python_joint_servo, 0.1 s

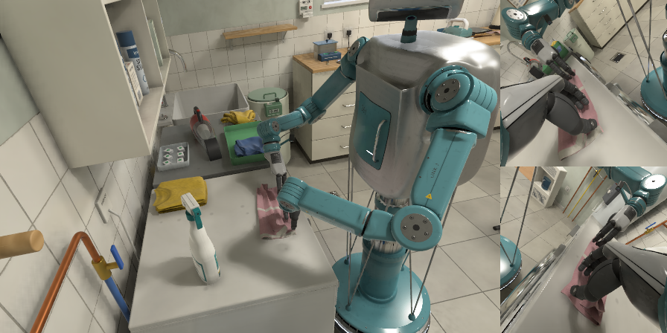R joints 34 26 -44 97 66 -74 -47, 408 -71 880, 0 1 -100, 2 100 1, 34, tips 15 23 124, 21 71 126, 4 72 125. L joints 37 33 -47 96 75 -71 -52, 410 111 880, 0 -2 -100, 1 100 -2, 34, tips 15 -23 124, 21 -71 125, 4 -71 125. Torso joints 377. Base. Camera 562 820 1555, -5 -84 -53, -99 12 -10
right.servo_j([0.595, 0.451, -0.763, 1.690, 1.146, -1.297, -0.821])
right.gripper.move(0.034)
right.move_thumb(0.015, 0.023, 0.124)
right.move_index(0.021, 0.071, 0.126)
right.move_middle(0.004, 0.072, 0.125)
left.servo_j([0.640, 0.583, -0.815, 1.679, 1.301, -1.243, -0.909])
left.gripper.move(0.034)
left.move_thumb(0.015, -0.023, 0.124)
left.move_index(0.021, -0.071, 0.125)
left.move_middle(0.004, -0.071, 0.125)
torso.move(0.377)
base.move(0.000, 0.000, 0.000)

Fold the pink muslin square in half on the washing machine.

right.servo_j([0.588, 0.449, -0.766, 1.681, 1.140, -1.286, -0.828])
right.move_index(0.021, 0.072, 0.126)
left.servo_j([0.634, 0.581, -0.817, 1.669, 1.295, -1.234, -0.917])
left.move_thumb(0.015, -0.022, 0.124)
left.move_middle(0.004, -0.072, 0.125)
